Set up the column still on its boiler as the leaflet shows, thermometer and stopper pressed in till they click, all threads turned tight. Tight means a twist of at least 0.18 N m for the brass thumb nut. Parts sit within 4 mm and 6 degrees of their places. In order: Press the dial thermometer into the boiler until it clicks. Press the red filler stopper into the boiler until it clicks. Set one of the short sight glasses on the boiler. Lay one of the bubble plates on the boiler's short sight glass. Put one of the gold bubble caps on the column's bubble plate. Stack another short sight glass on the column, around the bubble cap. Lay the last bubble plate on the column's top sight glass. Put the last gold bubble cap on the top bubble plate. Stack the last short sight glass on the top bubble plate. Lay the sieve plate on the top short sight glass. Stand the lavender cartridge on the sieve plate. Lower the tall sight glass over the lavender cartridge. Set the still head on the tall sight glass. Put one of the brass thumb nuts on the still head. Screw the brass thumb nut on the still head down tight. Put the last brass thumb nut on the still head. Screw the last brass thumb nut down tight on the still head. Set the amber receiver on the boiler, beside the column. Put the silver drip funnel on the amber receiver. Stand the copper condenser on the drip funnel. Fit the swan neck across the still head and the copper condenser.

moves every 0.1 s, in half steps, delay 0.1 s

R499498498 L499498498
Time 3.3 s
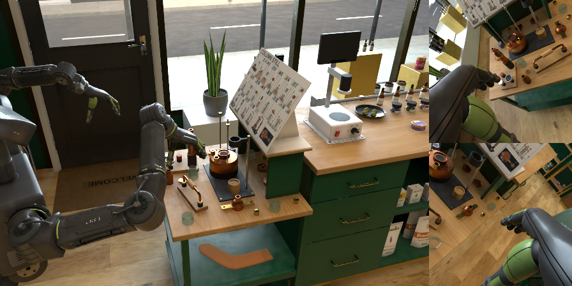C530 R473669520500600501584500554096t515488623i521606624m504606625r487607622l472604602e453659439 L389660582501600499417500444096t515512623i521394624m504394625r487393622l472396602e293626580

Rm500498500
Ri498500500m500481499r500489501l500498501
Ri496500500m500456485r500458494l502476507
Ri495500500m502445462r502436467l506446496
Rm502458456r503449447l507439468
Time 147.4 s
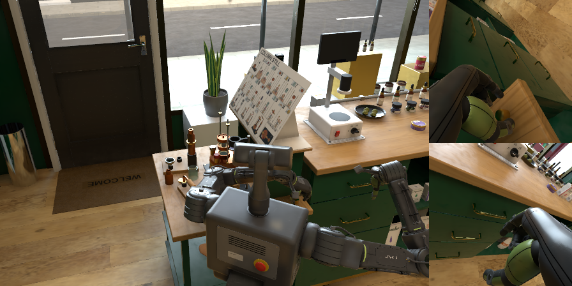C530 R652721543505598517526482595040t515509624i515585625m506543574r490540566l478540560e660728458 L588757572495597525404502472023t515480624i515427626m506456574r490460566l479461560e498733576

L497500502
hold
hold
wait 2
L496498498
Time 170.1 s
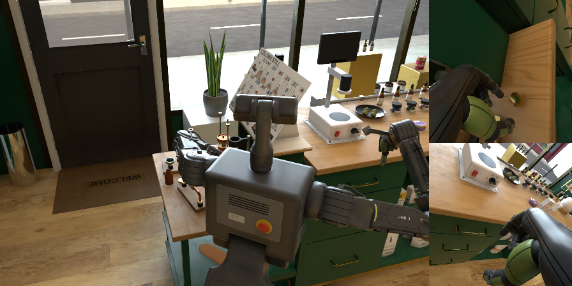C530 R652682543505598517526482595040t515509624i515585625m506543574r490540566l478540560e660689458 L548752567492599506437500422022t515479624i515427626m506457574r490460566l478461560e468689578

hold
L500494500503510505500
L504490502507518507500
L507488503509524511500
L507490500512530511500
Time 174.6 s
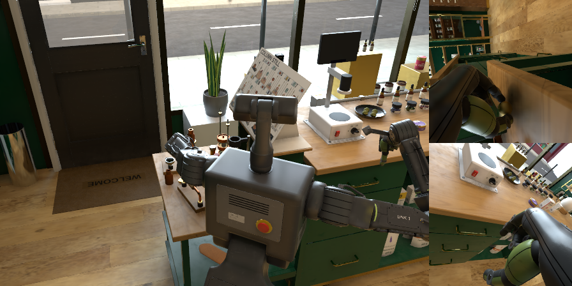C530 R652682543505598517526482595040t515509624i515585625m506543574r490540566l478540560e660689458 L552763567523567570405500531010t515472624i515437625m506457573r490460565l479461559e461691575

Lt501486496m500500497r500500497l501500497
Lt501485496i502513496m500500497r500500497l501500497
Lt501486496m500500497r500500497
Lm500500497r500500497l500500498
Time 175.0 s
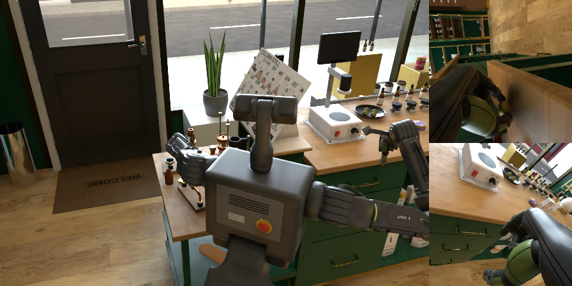C530 R652682543505598517526482595040t515509624i515585625m506543574r490540566l478540560e660689458 L552763567523567570405500531009t515470624i516437625m506456570r490460561l479461555e461691575

L497494499m500500497r500500497l500500498
L493480504496498501500
L489462512491496501500m500500497r500499498l500499498
L481450522484492501500
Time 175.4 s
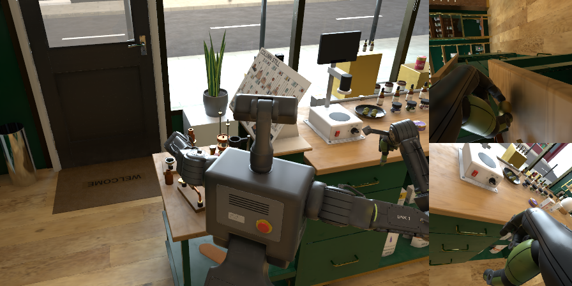C530 R652682543505598517526482595040t515509624i515585625m506543574r490540566l478540560e660689458 L551759569522569569405500530009t515470624i516437625m506456566r491460559l479460553e459687575

L472448530477488501500m500500497r500499498
L470446534473484499500
L469444532473484499500m500499498r499499499l500499499e454434487
L466442532473482499500
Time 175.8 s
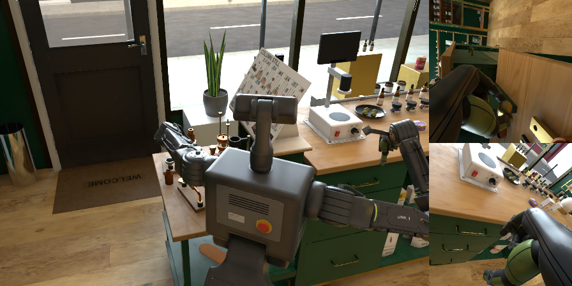C530 R652682543505598517526482595040t515509624i515585625m506543574r490540566l478540560e660689458 L544749575516581556402506519009t515470624i516437625m506456563r490459557l479459552e449674574

Re499500503 L466440529475478497500e450450475
L468438523476476496500r500498499e450462471
L470434520476476496500e453472468
L474436515479476497500e465474472
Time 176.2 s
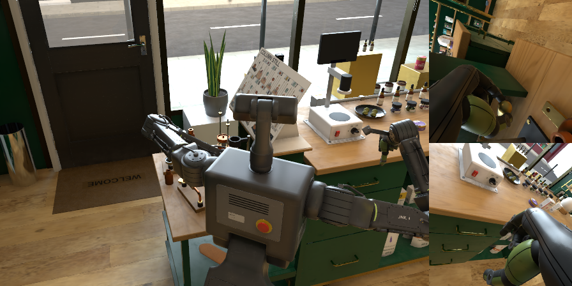C530 R652682543505598517526482595040t515509624i515585625m506543574r490540566l478540560e660689458 L537735580510590542401511501009t515470624i516437625m506455563r490457556l478459551e438665567

L477444508483476499500e473470480
R499496498 L480446506486478500500
L483448506486480500500
L484446505486480500500
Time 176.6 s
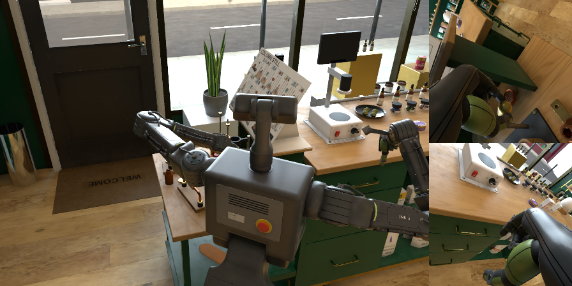C530 R652682543505598517526482595040t515509624i515585625m506543574r490540566l478540560e660689458 L533724582505594532402511483009t515470624i516437625m506455563r490457556l478459551e433660563

L484442505488478500500
L487444506488478500500
L488446508487480502500
L491448508487480502500
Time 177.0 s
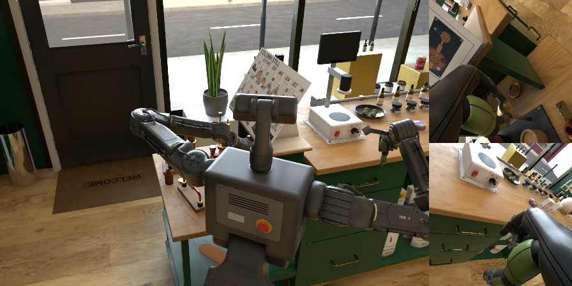C530 R652682543505598517526482595040t515509624i515585625m506543574r490540566l478540560e660689458 L530712583500597523406508467009t515470624i516437625m506455563r490457556l478459551e431655560

L492450510488480500500
L493448512488480500500
L493446514486480500500e507470496
L493438522483478499500
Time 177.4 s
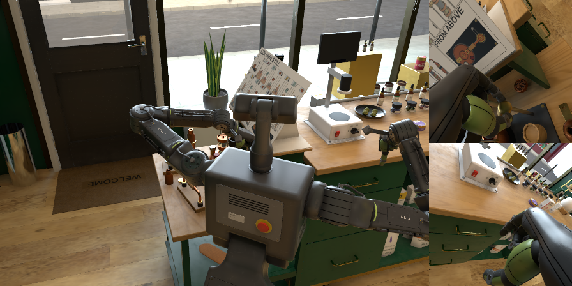C530 R652682543505598517526482595040t515509624i515585625m506543574r490540566l478540560e660689458 L529703585498599515411505454009t515470624i516437625m506455563r490457556l478459551e432653560

L490430528480474499500
L487434535479474497500
L484438541480474494500
L478444547480474491500
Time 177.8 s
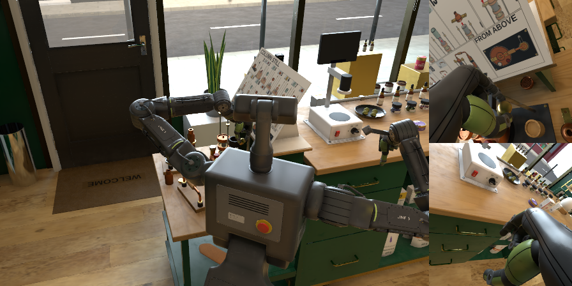C530 R652682543505598517526482595040t515509624i515585625m506543574r490540566l478540560e660689458 L526688592500600498423498436009t515470624i516437625m506455563r490457556l478459551e433646559

L476450551479474490500
L472456556478474488500
L470460560480474487500
L468468561483474485500
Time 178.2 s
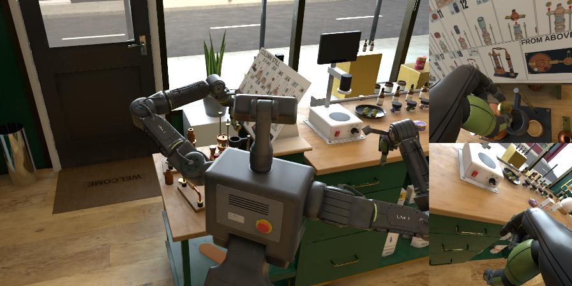C530 R652682544505598517526482595040t515509624i515585625m506543574r490540566l478540560e660689458 L521678604511598482436493423009t515470624i516437625m506455563r490457556l478459551e434646559

L465476561484474482500e500500500
L464484562484474482500
L464492562485474481500t502486496
L464504559489474479500
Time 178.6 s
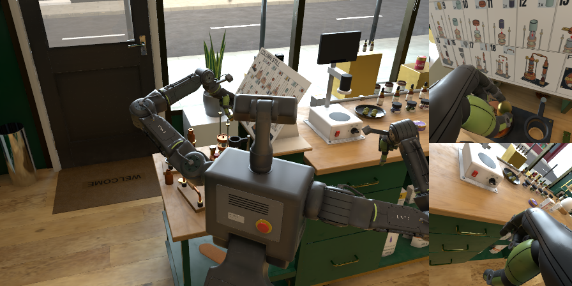C530 R652682543505598517526482595040t515509624i515585625m506543574r490540566l478540560e660689458 L514675617528592474451490414009t515470624i516437625m506455563r490457556l478459551e433647560

L465512556490474478500
L468520547492476481500
L475526538496478483500
L480532532498478482500
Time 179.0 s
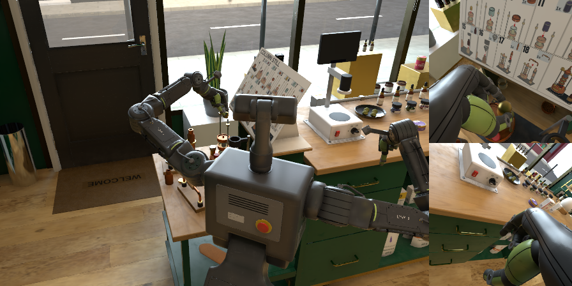C530 R652682544505598517526482595040t515509624i515585625m506543574r490540566l478540560e660689458 L508679628546585475465491407009t516470624i516437625m506455563r490457556l478459551e431652559

L484538530499476484500
L486548526501474483500
L489558524504472483500
L491566520505470485500
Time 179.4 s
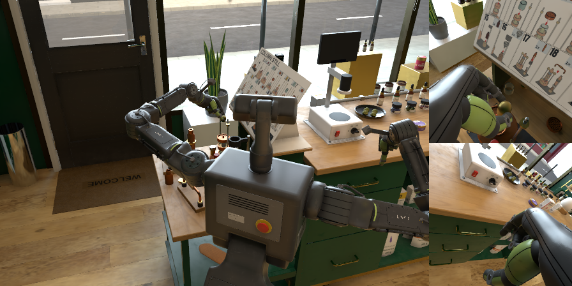C530 R652682543505598517526482595040t515509624i515585625m506543574r490540566l478540560e660689458 L506689635560579485483495402009t516470624i516437625m506455563r490457556l478459551e427658557

L496566517506468487500e488512489
L500562512507470488500
L503552508508476490500
L502544503506482494500
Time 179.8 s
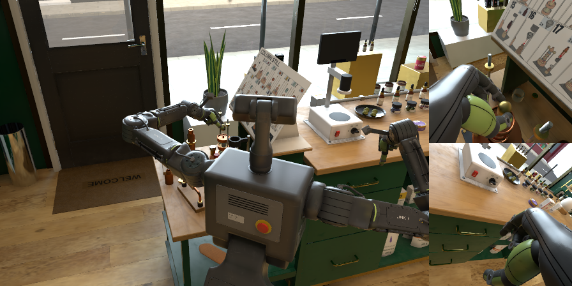C530 R652682543505598517526482595040t515509624i515585625m506543574r490540566l478540560e660689458 L506703639568573503504500400009t516470624i516437625m506455563r490457556l478459551e425661555

L502532499504488495500
L500516500
L499504498
L499496498500498500500
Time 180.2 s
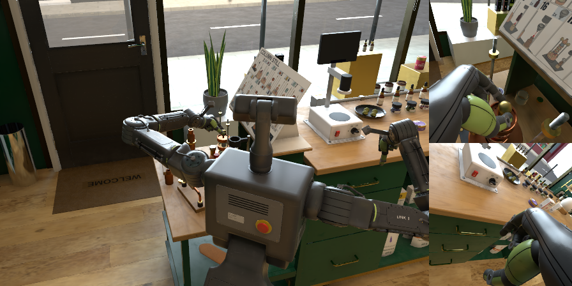C530 R652682544505598517526482595040t515509624i515585625m506543574r490540566l478540560e660689458 L506708640569572507509502400009t516470624i516437625m506455563r490457556l478459551e425662555

hold
hold
hold
hold
L502498499502500503500
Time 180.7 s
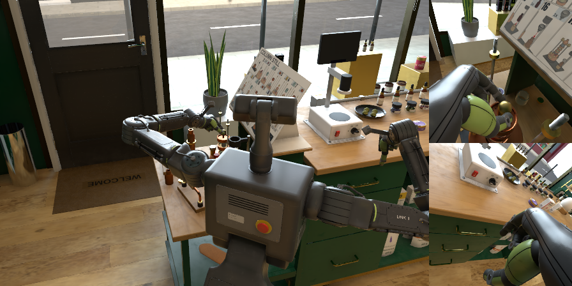C530 R652682544505598517526482595040t515509624i515585625m506543574r490540566l478540560e660689458 L506708640569572508510501400009t516470624i516437625m506455563r490457556l478459551e425662555

L503498498508500509500
L503500498509500511500
L502502499
L501506497
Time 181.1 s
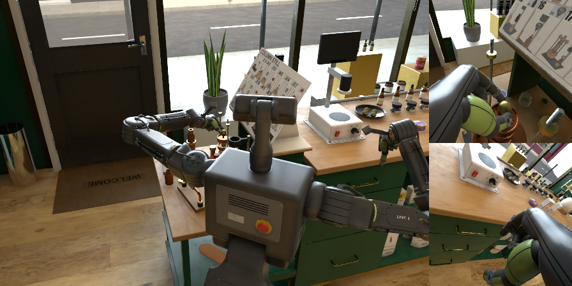C530 R652682543505598517526482595040t515509624i515585625m506543574r490540566l478540560e660689458 L506708640565575511510506401009t516470624i516437625m506455563r490457556l478459551e425662555

L499508498
L499508498
L499508498
L501506497
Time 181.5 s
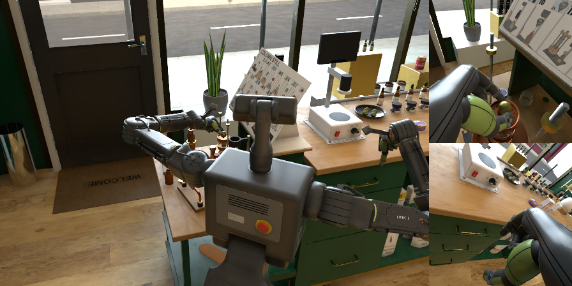C530 R652682544505598517526482595040t515509624i515585625m506543574r490540566l478540560e660689458 L506710640565575511510506401009t516470624i516437625m506455563r490457556l478459551e425663555

L501506497
L501508497
L499508498
L499508498
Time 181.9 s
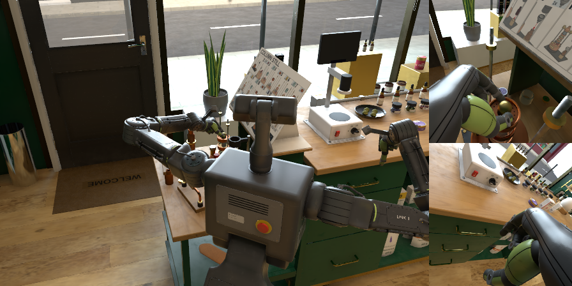C530 R652682543505598517526482595040t515509624i515585625m506543574r490540566l478540560e660689458 L506712640565575511510507401009t517470624i516437625m506455563r490457556l478459551e425663556

L501512497
L501496497
hold
hold
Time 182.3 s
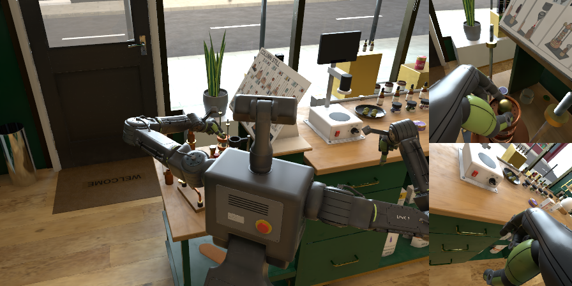C530 R652682544505598517526483595040t515509624i515585625m506543574r490540566l478540560e660689458 L506712640565575511510506401009t517470624i516437625m506455563r490457556l478459551e425663556

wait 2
L499496498
Lt499492498i501509497
Lt499496499i500506498
Lt500498499i500503499
